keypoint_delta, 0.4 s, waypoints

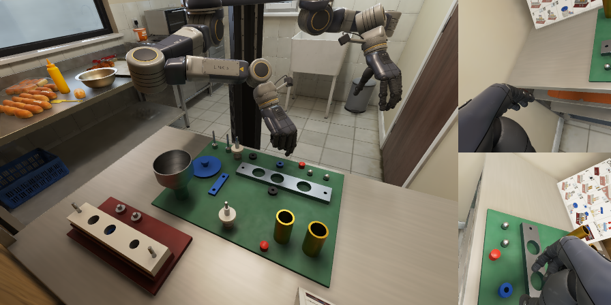R 144 407 518, -1 100 0, 53 0 -85, 23, tips 15 21 124, 15 73 126, 7 43 74, -10 40 66, -22 39 60. L 440 309 632, 0 100 0, -26 0 97, 96, tips 15 12 123, 21 -106 124, 4 -106 125, -13 -107 122, -28 -104 102. Base. Camera 1321, -3 63 78, 100 6 0

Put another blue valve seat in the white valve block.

R505550509499500500500500501t500500500i500500500m500500500r500500500l500500500 L500500500 B500500500
